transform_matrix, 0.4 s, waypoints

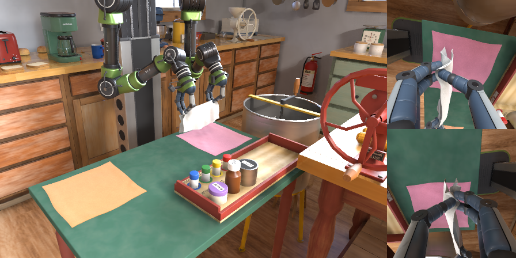R 380 -97 143, 0 0 -100, -100 1 0, 0, tips 0 0 140, 12 12 145, -12 11 145. L 389 90 142, 0 0 -100, 100 6 0, 0, tips 0 -15 135, 12 -25 145, -12 -24 146. Base. Camera 1218 -894 582, -64 65 -41, 70 71 2
right matrix: -0.013 -1.000 0.002 0.380 -1.000 0.013 0.001 -0.097 -0.001 -0.002 -1.000 0.143; gripper: 0.000; thumb: 0.000 0.000 0.140; index: 0.012 0.012 0.145; middle: -0.012 0.011 0.145
left matrix: -0.055 0.998 -0.001 0.389 0.998 0.055 -0.001 0.090 -0.001 -0.001 -1.000 0.142; gripper: 0.000; thumb: 0.000 -0.015 0.135; index: 0.012 -0.025 0.145; middle: -0.012 -0.024 0.146
base: 0.000 0.000 0.000

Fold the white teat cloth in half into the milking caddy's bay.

right matrix: -0.014 -1.000 -0.001 0.393 -1.000 0.014 -0.003 -0.097 0.003 0.001 -1.000 0.145; thumb: 0.000 0.013 0.133; index: 0.012 -0.001 0.138; middle: -0.012 -0.004 0.138
left matrix: -0.064 0.998 -0.001 0.402 0.998 0.064 -0.008 0.091 -0.008 -0.001 -1.000 0.144; thumb: 0.000 -0.021 0.132; index: 0.012 -0.012 0.141; middle: -0.012 -0.010 0.141
